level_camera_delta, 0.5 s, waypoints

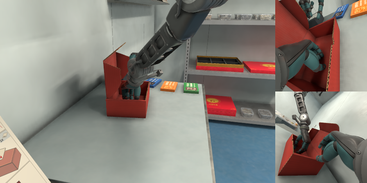R -21 279 1008, -38 70 -60, -37 -71 -60, 30, tips 15 25 125, 24 69 126, 6 70 125, -10 41 67. L -22 379 840, 0 100 0, 45 0 -89, 25, tips 15 -25 124, 23 -67 125, 6 -65 124, -10 -41 59. Base. Camera 1254, 0 35 94, 100 0 0

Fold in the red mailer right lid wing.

R500500501500500500501t500501500i500500500m500501500r499499500 L501500500500500501499t500498500i501499501m500497501r500500502 B500500500
